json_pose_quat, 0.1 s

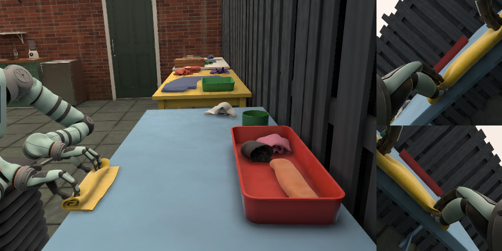R 391 -87 19, 62 -2 -79, 79 -1 62, 8, tips 13 30 103, 17 48 105, 4 52 104. L 394 82 19, 62 -1 -79, -79 1 -62, 7, tips 14 -30 104, 17 -48 105, 3 -51 104. Base. Camera 740 -810 425, -4 96 -29, 100 3 -4
{"right": {"position": [0.391, -0.087, 0.019], "rotation": [0.234, 0.675, 0.662, 0.226], "gripper": 0.008, "thumb": [0.013, 0.030, 0.103], "index": [0.017, 0.048, 0.105], "middle": [0.004, 0.052, 0.104]}, "left": {"position": [0.394, 0.082, 0.019], "rotation": [0.229, -0.663, 0.674, -0.231], "gripper": 0.007, "thumb": [0.014, -0.030, 0.104], "index": [0.017, -0.048, 0.105], "middle": [0.003, -0.051, 0.104]}, "base": [0.000, 0.000, 0.000]}

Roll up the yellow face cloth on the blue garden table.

{"right": {"position": [0.392, -0.087, 0.019], "rotation": [0.234, 0.675, 0.662, 0.225], "gripper": 0.000, "thumb": [0.014, 0.037, 0.101], "index": [0.017, 0.042, 0.103], "middle": [0.004, 0.048, 0.104]}, "left": {"position": [0.394, 0.083, 0.018], "gripper": 0.000, "thumb": [0.013, -0.038, 0.102], "index": [0.017, -0.041, 0.103], "middle": [0.004, -0.048, 0.104]}}
